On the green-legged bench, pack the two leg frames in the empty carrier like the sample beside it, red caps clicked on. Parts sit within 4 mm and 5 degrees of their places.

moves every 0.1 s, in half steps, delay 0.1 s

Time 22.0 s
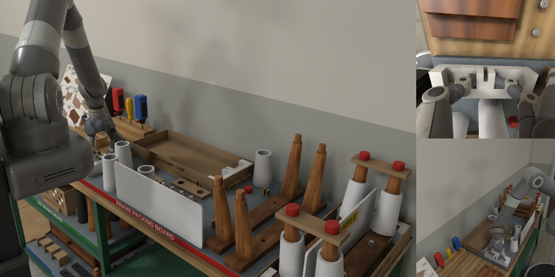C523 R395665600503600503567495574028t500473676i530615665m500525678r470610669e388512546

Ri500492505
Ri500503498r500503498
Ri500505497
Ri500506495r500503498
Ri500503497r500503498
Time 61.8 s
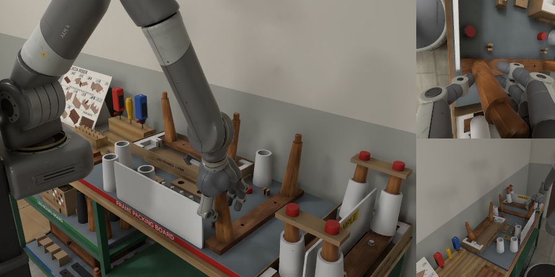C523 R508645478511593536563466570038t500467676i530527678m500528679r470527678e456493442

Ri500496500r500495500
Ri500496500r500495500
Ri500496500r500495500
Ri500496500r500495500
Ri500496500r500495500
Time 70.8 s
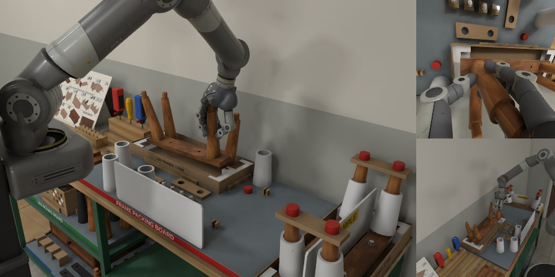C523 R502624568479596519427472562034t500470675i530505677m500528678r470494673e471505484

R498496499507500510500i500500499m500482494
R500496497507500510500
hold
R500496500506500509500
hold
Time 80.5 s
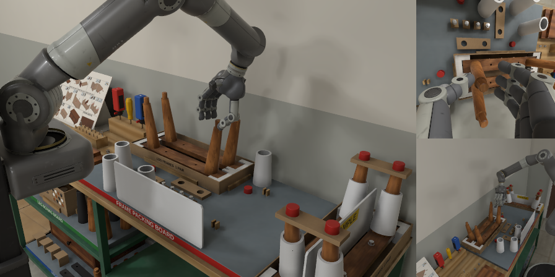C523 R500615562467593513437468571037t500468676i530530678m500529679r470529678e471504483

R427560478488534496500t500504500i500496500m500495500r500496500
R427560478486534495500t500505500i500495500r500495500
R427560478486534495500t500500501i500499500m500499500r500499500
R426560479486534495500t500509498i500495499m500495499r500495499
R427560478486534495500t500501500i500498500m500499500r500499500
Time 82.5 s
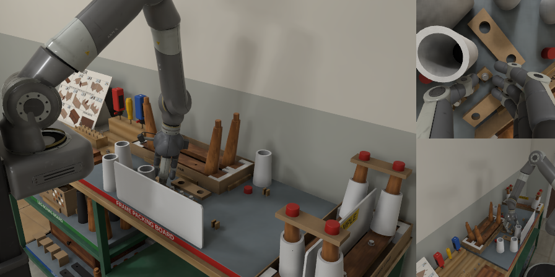C523 R460662550482598506496493600026t500474676i530524678m500523678r470524678e462504505

R500518500
R500510500
hold
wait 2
Rt500508500i500492500m500492500r500493500
Rt500501500i500501500m500499500r500501500
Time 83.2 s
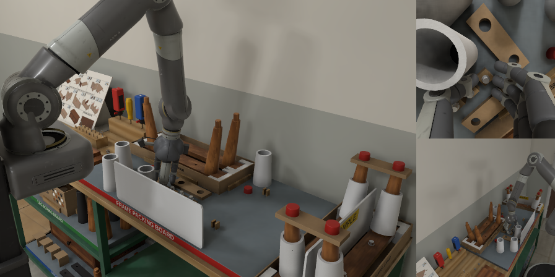C523 R460665550482598506496493600025t500474676i530524678m500523678r470524678e463506507

Rt500504499i500499500m500498500r500499500
Rt500505500i500496500m500495500r500496500
Rt500505500m500495500r500493500
Rt500504500m500495500r500496500
Rt500504500i500495500m500496500r500496500
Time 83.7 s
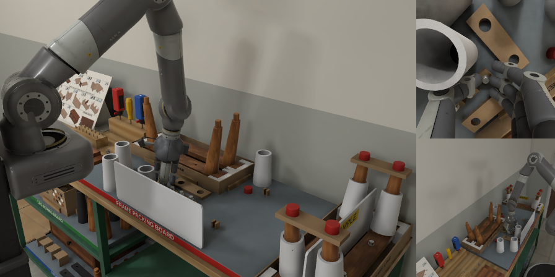C523 R460665550482598506496493600012t500481676i530517678m500517678r470517678e463506507

Rt500501500i500499500m500499500r500499500
Rt500503499m500498499
Rt500504498i500500499m500497498r500499499
hold
Rt500505499i500498500m500495499r500498500
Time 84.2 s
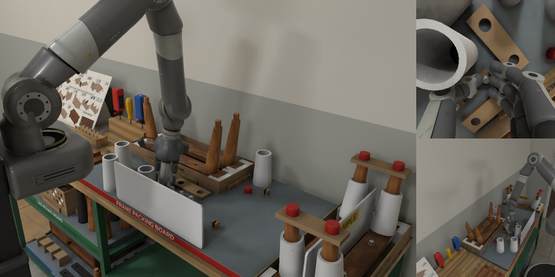C523 R460665550482598506496493600010t500483675i530515677m500517678r470515677e463506507

R500488500t500504499i500499500m500495499
R500472500
R500452500t500504499i500499500m500494498
R500434500m500493498r500499500
R502432518500502500500t500506498i500498499r500498499
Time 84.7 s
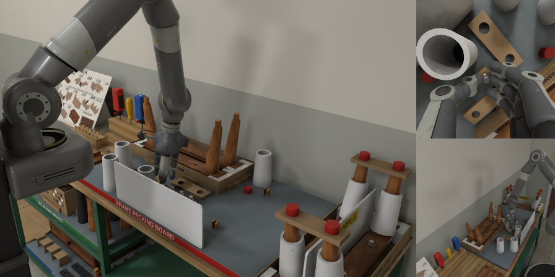C523 R460657550482598506496493600009t500484676i530514677m500517679r470513678e460502504

R507446552500508500500m500492497
R511466584499512502500
R514486601499514502500t500506498i500499500
R516498605500516500500
R515502606500516500500
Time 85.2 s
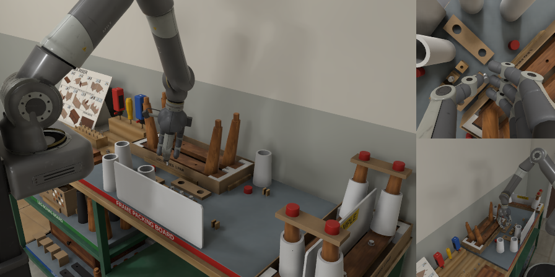C523 R463646572483598508507494600008t500485676i530512676m500517679r470512677e454500510

R515500606500516500500
R515500606501516498500
R515500606501516498500
R515500606501518498500
R515500606501518498500
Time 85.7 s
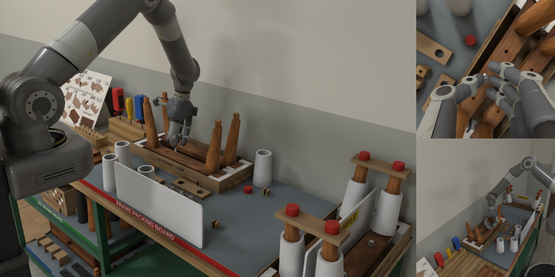C523 R467646599484598509522494597008t500485676i530512677m500517679r470512677e453509523

R516498605501516498500
R514500601503516500500
R513502595503514500500
R511512574501510498500
R506528543501508498500
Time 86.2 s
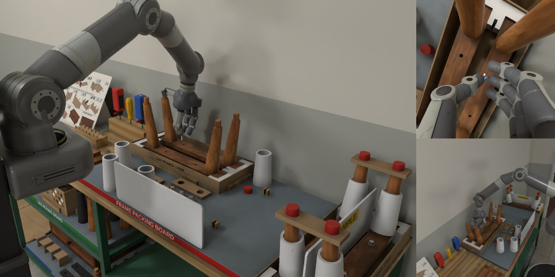C523 R470647627486598511535494593008t500485676i530512677m500517679r470512677e449526539

R504528518
R502514504
R501502498
hold
hold
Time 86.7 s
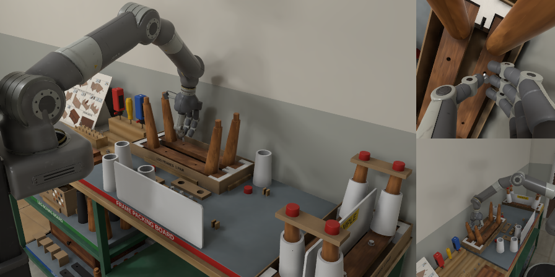C523 R471651630486598512538494592008t500485676i530512677m500517679r470512677e448533543

hold
R500508500
R500516500
R500518500
R501514498
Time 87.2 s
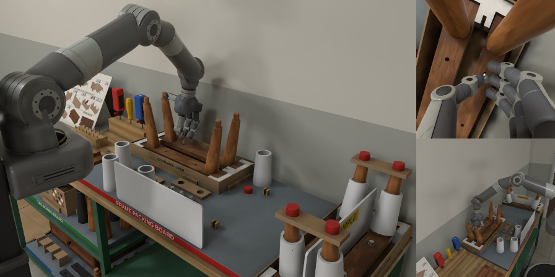C523 R471654631486598512538494592008t500485676i530512677m500517679r470512677e449535543

R501512498
R500512500m500491497r500499500
hold
hold
hold
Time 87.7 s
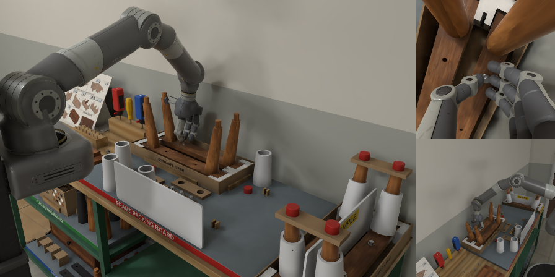C523 R471656630486598512538494592008t500485676i530512677m500517679r470511677e449536544

hold
hold
R500508500t500503499m500495498
R501514498t500499500m500499500
R500516500t500498500i500502500m500502500r500502500
R500508500t500497500i500503500m500503500r500503500
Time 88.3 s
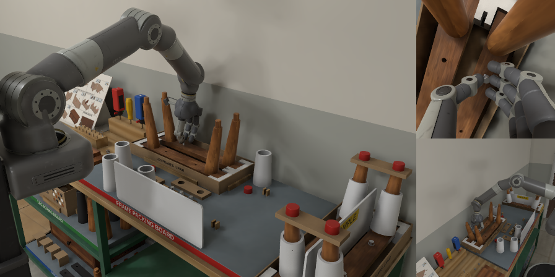C523 R471658630486598512538494592010t500484676i530512677m500517679r470511677e449537544

R500488497t500496500i500505500m500504500r500505500
R499468487t500492500i500509501m500507500r500509501
R499470457500498500500t500492500m500505499r500509501
R497486424500496500500i500506501r500507501
R499494406500494500500
